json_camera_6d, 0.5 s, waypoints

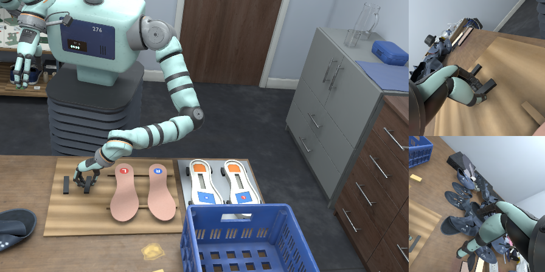R -443 -156 1043, -16 80 58, -10 57 -81, 81, tips 13 -10 103, 18 89 104, 3 90 105. L -375 151 1311, -15 80 58, 98 4 20, 13, tips 13 -27 104, 18 -52 105, 3 -53 105. Base. Camera 961, 16 -80 -58
{"right": {"position": [-0.443, -0.156, 1.043], "rotation": [0.983, 0.183, 0.013, -0.096, 0.573, -0.814], "gripper": 0.081, "thumb": [0.013, -0.010, 0.103], "index": [0.018, 0.089, 0.104], "middle": [0.003, 0.090, 0.105]}, "left": {"position": [-0.375, 0.151, 1.311], "rotation": [-0.142, -0.602, 0.786, 0.978, 0.036, 0.205], "gripper": 0.013, "thumb": [0.013, -0.027, 0.104], "index": [0.018, -0.052, 0.105], "middle": [0.003, -0.053, 0.105]}, "base": [0.000, 0.000, 0.000]}

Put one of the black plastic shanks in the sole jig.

{"right": {"position": [-0.443, -0.156, 1.043], "rotation": [0.983, 0.183, 0.013, -0.096, 0.573, -0.814], "gripper": 0.081, "thumb": [0.013, -0.010, 0.103], "index": [0.018, 0.089, 0.104], "middle": [0.003, 0.090, 0.105]}, "left": {"position": [-0.328, 0.107, 1.287], "rotation": [-0.142, -0.605, 0.784, 0.977, 0.040, 0.208], "gripper": 0.000, "thumb": [0.013, -0.031, 0.103], "index": [0.017, -0.047, 0.104], "middle": [0.003, -0.051, 0.105]}, "base": [0.000, 0.000, 0.000]}
